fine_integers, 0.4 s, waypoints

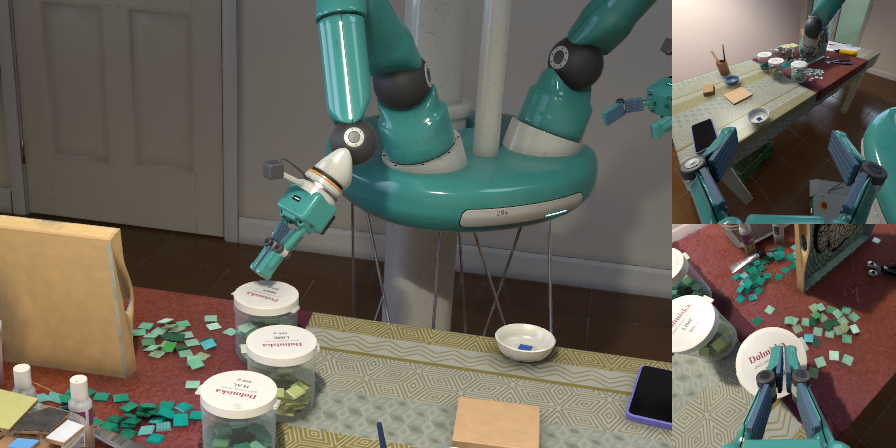R 403 -610 892, 14 -68 -72, -98 -19 0, 2. L 414 41 1046, 14 -94 -31, -99 -13 -6, 96. Camera 1796 -1175 1573, -83 41 -38, 43 90 3
40284,-60965,89225,19606,-16162,7963,169,41438,4078,104562,15320,-14016,11715,9600

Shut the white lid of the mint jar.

39520,-57395,95004,19603,-16143,7962,4016,41370,4157,104601,15312,-14019,11733,9600
